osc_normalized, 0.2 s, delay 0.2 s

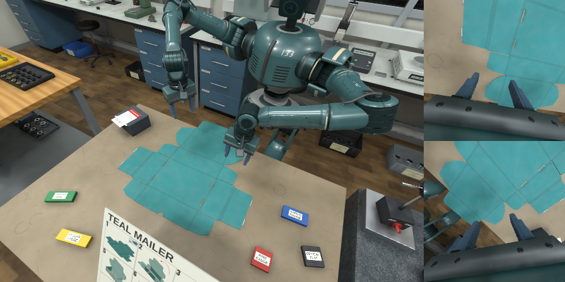R 479 -132 210, -6 2 -100, 97 -23 -7, 66. L 449 127 127, 2 -7 -100, 29 -95 7, 65. Base. Camera 857 372 719, -50 -46 -74, -70 72 3

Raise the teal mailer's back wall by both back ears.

[0.154, -0.141, -0.264, 0.002, 0.012, -0.553, 0.01, -0.002, -0.006, -0.095, 0.000, 0.000, 0.000, -0.01, 0.000, 0.000, 0.000]
